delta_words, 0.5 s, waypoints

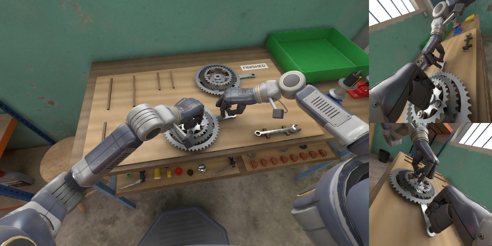R 140 507 382, -35 94 -1, -91 -33 24, 0, tips 21 44 81, 19 38 119, 6 44 74, -10 40 66, -23 39 60. L 49 485 333, 29 94 18, -62 33 -72, 0, tips 21 -45 80, 18 -46 124, 6 -44 74, -10 -40 67, -22 -39 60. Base. Camera 537, 0 83 56, 100 0 0

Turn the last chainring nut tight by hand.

R right 1 down 10 tipaway 0t500500500i499504503m500500500r500500500l500500500 L right 15 up 1 near 19t500500501i499495502m500500500r500500500l500501500 B500500500
